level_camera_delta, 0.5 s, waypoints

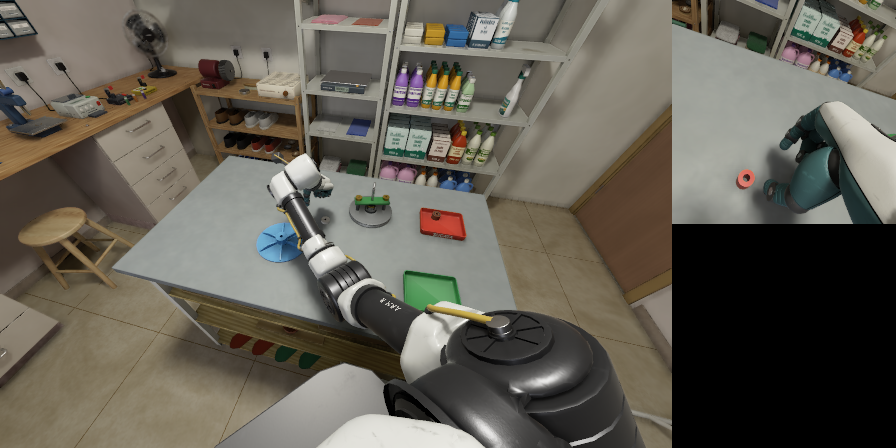R -73 537 628, -20 97 10, 51 1 86, 23, tips 15 20 124, 15 74 126, 6 43 74, -10 40 66, -22 39 59. Base. Head -33 45. Camera 1460, 1 73 69, 100 -2 0

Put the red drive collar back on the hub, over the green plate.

R475535498505483506499t500499500i500500500m500500500r500500500l500500500 B500500500
